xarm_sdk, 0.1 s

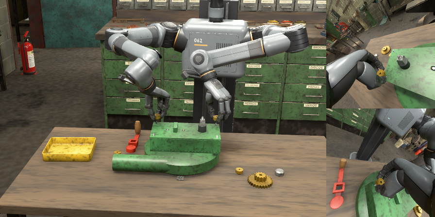R 539 -169 152, 0 0 -100, -85 53 0, 16, tips 16 32 122, 25 64 124, 6 64 125, -14 43 56. L 509 52 152, 0 0 -100, -60 -80 0, 17, tips 16 -32 123, 25 -65 124, 6 -65 124, -13 -42 57. Base. Camera 1935 141 763, -91 -18 -38, -20 98 0
right.set_servo_cartesian([538.7, -169.4, 151.9, -179.9, 0.1, -122.2])
right.set_gripper_position(145)
right.move_thumb(15.7, 31.5, 122.5)
right.move_index(25.1, 64.5, 124.4)
right.move_middle(5.6, 64.3, 124.6)
right.move_ring(-13.6, 43.0, 56.1)
left.set_servo_cartesian([509.1, 52.5, 152.4, 179.9, -0.1, -36.9])
left.set_gripper_position(147)
left.move_thumb(16.4, -31.6, 122.5)
left.move_index(25.1, -64.6, 124.1)
left.move_middle(5.6, -64.8, 124.2)
left.move_ring(-13.5, -41.9, 57.1)
base.move(0.0, 0.0, 0.0)

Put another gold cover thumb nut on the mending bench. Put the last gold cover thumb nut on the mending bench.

right.set_servo_cartesian([538.6, -173.6, 164.7, -180.2, -0.2, -124.7])
right.set_gripper_position(17)
right.move_thumb(19.3, 64.4, 107.6)
right.move_index(24.1, 46.1, 117.0)
right.move_middle(5.6, 46.3, 115.8)
right.move_ring(-13.4, 43.1, 56.1)
left.set_servo_cartesian([507.0, 54.0, 171.2, 179.9, 0.0, -40.4])
left.set_gripper_position(18)
left.move_thumb(21.8, -64.3, 106.8)
left.move_index(24.2, -47.3, 117.9)
left.move_middle(5.6, -47.6, 116.6)
left.move_ring(-13.2, -41.2, 57.8)
